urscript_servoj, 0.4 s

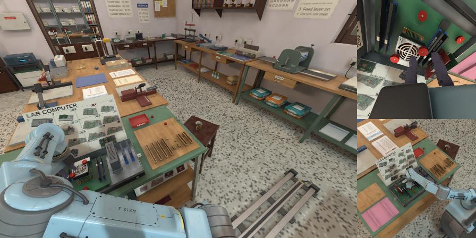R joints -66 58 -62 77 25 88 119, 554 350 121, 1 -1 -100, -62 79 -1, 29. Torso joints 448. Base. Camera 14 140 668, 67 -41 -62, -52 -85 0
servoj([-1.1505, 1.0119, -1.0831, 1.3526, 0.4373, 1.5305, 2.0702])
rq_move(153)
set_torso([0.448])
set_base([0.000, 0.000, 0.0000])

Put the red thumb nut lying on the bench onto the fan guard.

servoj([-0.9989, 0.9318, -1.0012, 1.3904, 0.4069, 1.3616, 1.6272])
set_base([0.000, 0.000, 0.0001])
